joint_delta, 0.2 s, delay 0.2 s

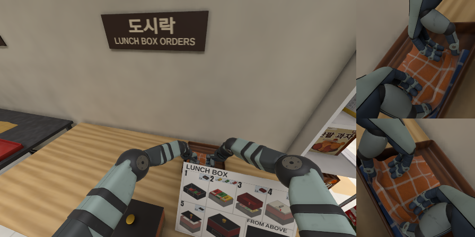R joints 98 19 50 62 37 -20 -38, 604 -143 48, -38 17 -91, 92 16 -35, 26, tips 13 20 104, 18 59 105, 4 59 105, -10 56 102. L joints 96 -9 37 48 20 -22 -30, 617 -51 48, -22 -6 -97, -87 46 17, 26, tips 13 -20 104, 18 -58 105, 3 -58 105, -11 -57 102. Torso joints 745. Base. Camera 145 5 697, 83 6 -56, 7 -100 0

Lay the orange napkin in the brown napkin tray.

R512505501512505499503501t500500500i499500500m500500500r499503501 L512505503511501499501501t500500500i500499500m500499500r500498500 B500500500
